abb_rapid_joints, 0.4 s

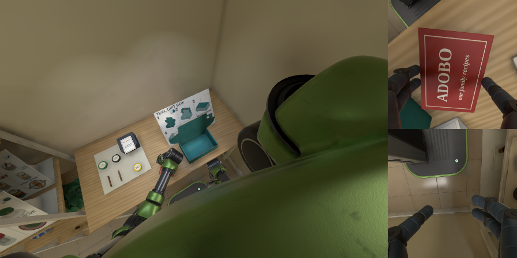R joints 5 -29 83 -3 -93 -4, 110 -231 772, 0 0 -100, 100 0 0, 60, tips 0 -39 145, 12 38 146, -12 38 146. L joints -49 -1 81 -39 -88 -76, 363 4 878, 0 0 -100, 63 78 0, 96, tips 0 56 146, 12 -57 146, -12 -57 146. Torso joints 833. Base. Camera 86 -34 1819, 40 -24 -89, -52 -86 0
T_ROB_R: MoveAbsJ [5.0,-29.5,83.0,-3.4,-93.3,-4.0], vmax, fine, tool0;
T_ROB_R: g_MoveTo 60.0;
T_ROB_R: Set_thumb [0.0,-39.1,145.5];
T_ROB_R: Set_index [11.5,38.0,146.4];
T_ROB_R: Set_middle [-11.5,38.0,146.4];
T_ROB_L: MoveAbsJ [-48.7,-1.2,81.2,-39.4,-88.2,-76.1], vmax, fine, tool0;
T_ROB_L: g_MoveTo 95.7;
T_ROB_L: Set_thumb [0.0,55.5,145.7];
T_ROB_L: Set_index [11.5,-57.2,146.4];
T_ROB_L: Set_middle [-11.5,-57.4,146.5];
Set_torso [832.6];
Set_base [0.0,0.0,0.0];

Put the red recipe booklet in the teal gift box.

T_ROB_R: Set_thumb [0.0,-39.4,144.9];
T_ROB_R: Set_index [11.5,38.3,146.4];
T_ROB_R: Set_middle [-11.5,38.4,146.4];
T_ROB_L: MoveAbsJ [-49.6,-1.5,83.7,-39.5,-89.5,-78.2], vmax, fine, tool0;
T_ROB_L: g_MoveTo 80.7;
T_ROB_L: Set_thumb [0.0,49.4,146.3];
T_ROB_L: Set_index [11.5,-51.7,147.0];
T_ROB_L: Set_middle [-11.5,-52.1,147.1];
